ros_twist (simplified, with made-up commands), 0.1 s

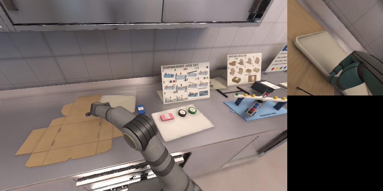R 588 283 19, 19 -4 -98, 96 -19 19, 0, tips 13 34 103, 14 45 104, 6 37 55. Base. Camera 25 142 564, 78 -16 -61, -20 -98 0

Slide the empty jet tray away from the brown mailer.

twist: {linear: {x: 0.095, y: -0.012, z: 0.001}, angular: {x: -0.01, y: -0.01, z: -0.18}}
gripper: {position: 0.000}
thumb: {thumb_x: 0.000, thumb_y: 0.000, thumb_z: 0.000}
index: {index_x: 0.000, index_y: 0.000, index_z: 0.000}
middle: {middle_x: 0.000, middle_y: 0.000, middle_z: 0.000}
cmd_vel: {linear: {x: 0.000, y: 0.000}, angular: {z: 0.00}}
